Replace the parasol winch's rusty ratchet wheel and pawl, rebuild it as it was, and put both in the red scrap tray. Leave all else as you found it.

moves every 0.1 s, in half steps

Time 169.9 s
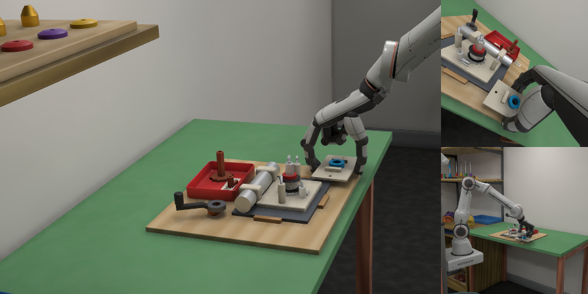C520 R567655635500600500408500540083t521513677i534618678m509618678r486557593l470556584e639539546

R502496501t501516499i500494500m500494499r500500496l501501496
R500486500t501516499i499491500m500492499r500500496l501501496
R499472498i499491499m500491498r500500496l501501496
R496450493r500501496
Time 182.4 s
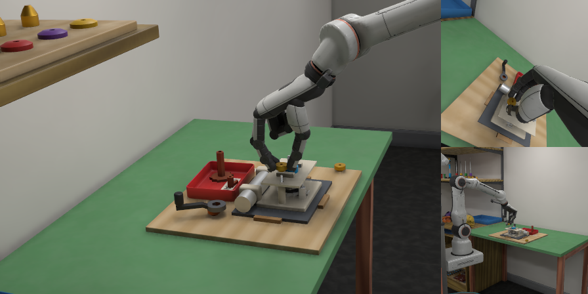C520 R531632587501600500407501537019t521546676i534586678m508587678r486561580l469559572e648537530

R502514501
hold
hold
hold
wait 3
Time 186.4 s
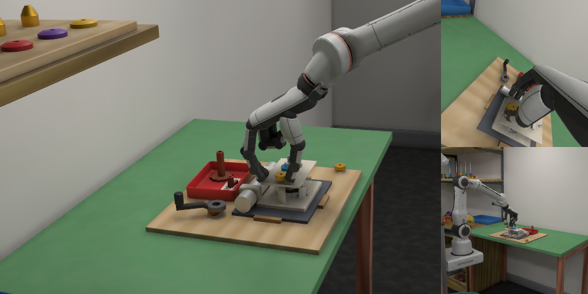C520 R526638588500600500407500538041t520531677i534593678m509593678r486557593l469556584e643537533

R465500498500500500500t502508499l501500501
R464500515t501512498
R475498534t498514498
R495496544t493514498
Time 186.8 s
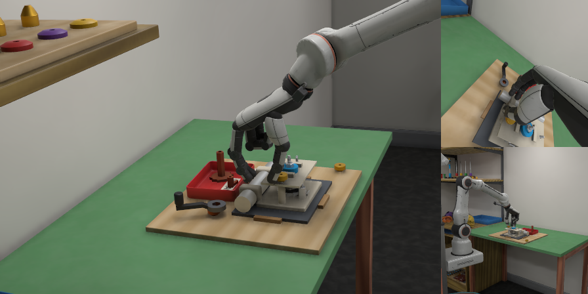C520 R519638591500600499408501538028t529544676i534593678m509593678r486557593l470556584e637538536

R512492545t489506499
R521486533t491499500
R531482515t497496500
R544488498t501494501
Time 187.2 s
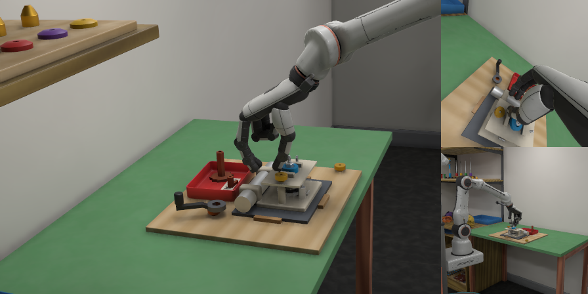C520 R523636597500600500407500538027t519545675i534593678m509593678r486557593l470556584e638538537

R542500483t502494501
R529510473t502496501
R508514467
R486510469
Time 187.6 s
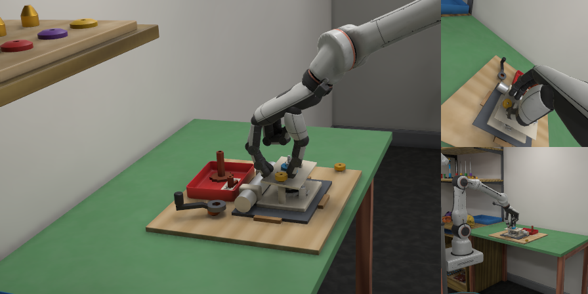C520 R529637590500600500407500538034t519538677i534593678m509593678r486557593l470556584e644537533

R472508473
R464502479t503503500
R462500495t504508499
R462500516t503512498
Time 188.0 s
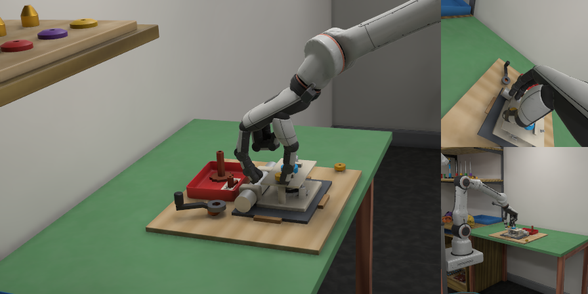C520 R522638587501600500407501538042t526530678i534593678m509593678r486557593l470556584e640538535

R473498534t499514498
R495498544t494514498
R512492545t490507499
R521484535t491499500
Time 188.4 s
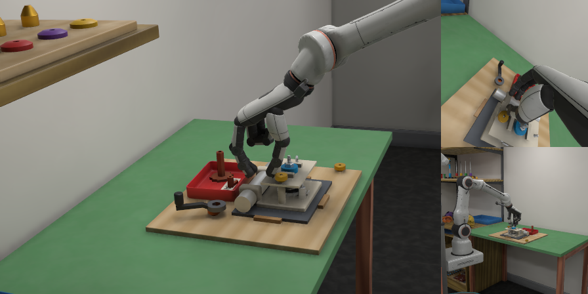C520 R521637594500600500407500538025t523547675i534593678m509593678r486557593l470556584e636538537

R528482517t495496500
R542490498t500494501
R541502483t502494501
R529510471
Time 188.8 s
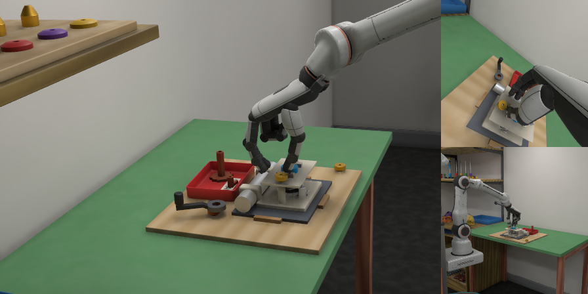C520 R529636594499600500407499538031t521541676i534593678m509593678r486557593l470556584e642537534

R508512467
R486510469
R470508475
R464504479
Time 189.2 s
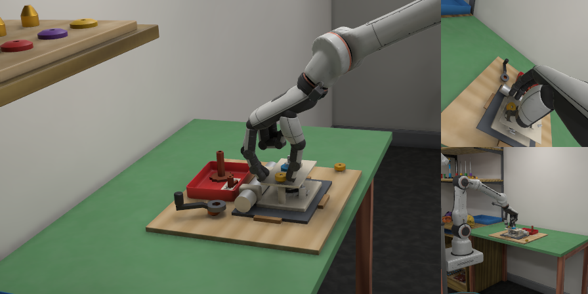C520 R526638588500600500407500538042t520531677i534593678m509593678r486557593l470556584e643537533

R462500495t503508499
R462500516t502512499
R475498534t499514498
R495498546t494513498
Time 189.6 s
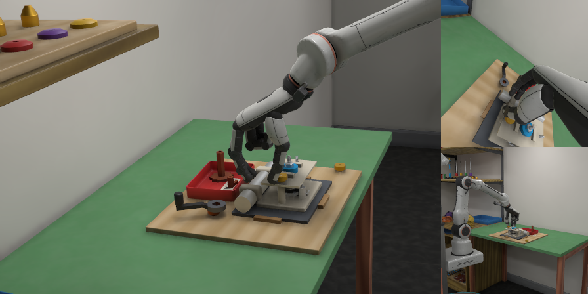C520 R520638589501600499408501538032t531540677i534593678m509593678r486557593l470556584e637538536

R512492545t489506498
R521484533t490499500
R528482517t495496500
R542488500t498494501
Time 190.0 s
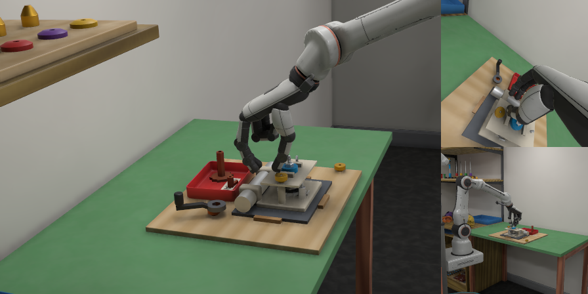C520 R524636596500600500407500538028t519544675i534593678m509593678r486557593l470556584e638538537

R542500485t499494501
R529510471t502496501
R516514467
R510510467
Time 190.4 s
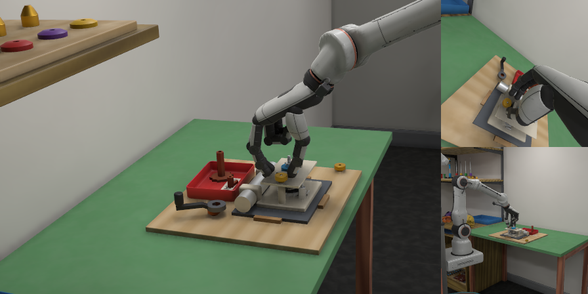C520 R530637591499600500407499538032t520541676i534593678m509593678r486557593l470556584e645537532

R505508474
hold
hold
hold
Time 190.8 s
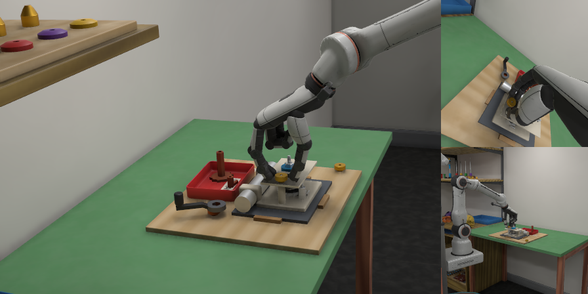C520 R530638588500600500407500538032t521540676i534593678m509593678r486557593l470556584e646537532

hold
hold
hold
R497498516
R492500529
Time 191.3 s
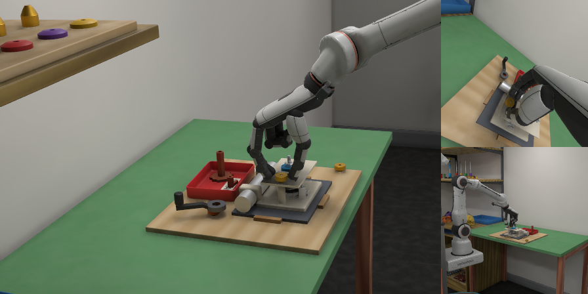C520 R530638590500600500407500538033t521539676i534593678m509593678r486557593l470556584e645537532

R488500511
R487498488
R481498473
R472498473t503504499
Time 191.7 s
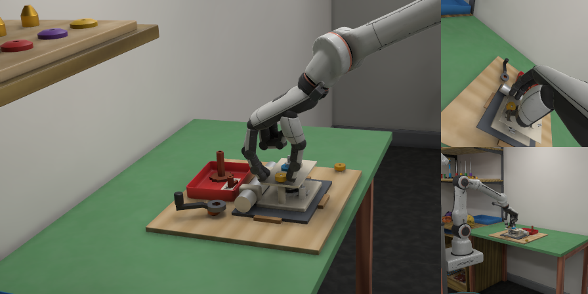C520 R526638588500600500407500537040t519532677i534593678m509593678r486557593l470556584e643537533

R470498481t503508499
R475498486t502511499
R497498482t500511499
R524498482t499508499
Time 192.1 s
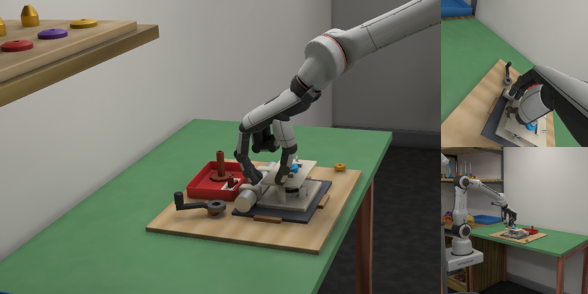C520 R524638584500600500407500538030t523542676i534593678m509593678r486557593l470556584e642537534

R544498507t499501499
R548498535t499497500
R524498545t499496500
R497500539
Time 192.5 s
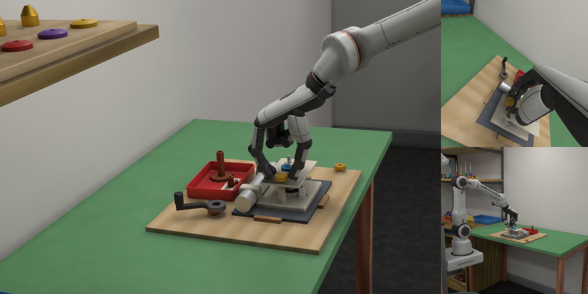C520 R530638590499600500407499537032t522540676i534593678m509593678r486557593l470556584e646537532

R484502512
R483500487
R479498473t501501500
R472498473
